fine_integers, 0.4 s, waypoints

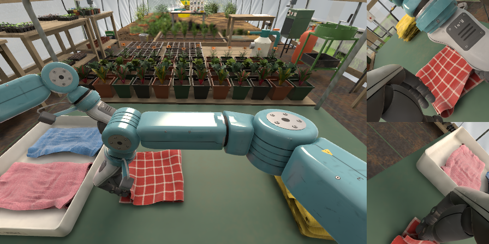R 411 161 29, 0 -27 -96, 0 96 -27, 0, tips 12 44 125, 22 47 124, 2 49 126. L 534 196 92, 0 7 -100, 0 100 7, 24, tips 15 -27 124, 21 -66 125, 4 -67 125. Base. Head 0 40. Camera 206 0 451, 77 0 -64, 0 -100 0
41131,16062,2916,14,-31103,4237,0,1239,4375,12497,2156,4662,12444,199,4911,12632,53384,19555,9188,24,-31377,-1111,2437,1486,-2720,12445,2096,-6629,12541,390,-6685,12547,0,0,0,-3,6989

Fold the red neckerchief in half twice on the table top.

39960,16456,2871,8,-30397,7817,0,1962,7883,10773,1775,2557,11339,494,3623,11916,53381,19563,9190,15,-31392,-853,2417,1482,-2733,12445,2132,-6631,12594,472,-6769,12540,15,2,0,-3,6992
